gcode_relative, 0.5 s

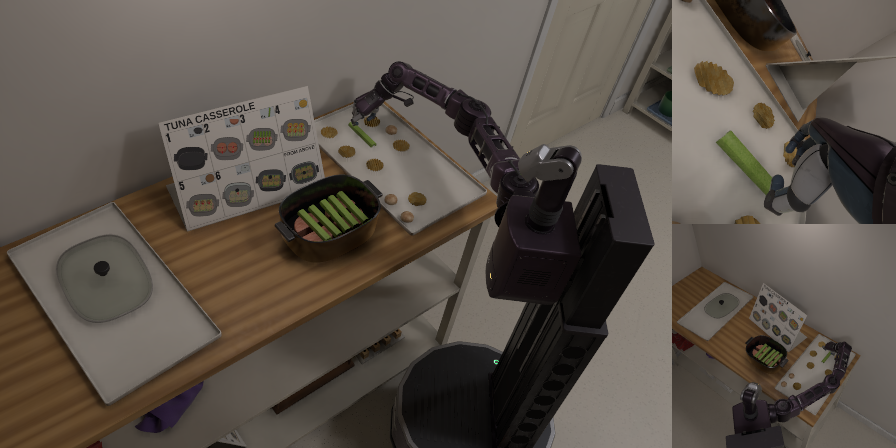R 482 -570 52, 19 -17 -97, 75 66 4, 19, tips 14 17 90, 14 62 91, 6 36 62, -8 34 55, -18 33 50. Base. Camera 481 1078 1398, 2 -67 -74, -99 -10 6

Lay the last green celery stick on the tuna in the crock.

G91 G1 X-1.1 Y0.3 Z-39.7 A0.0 B0.0 C0.0 S19.5
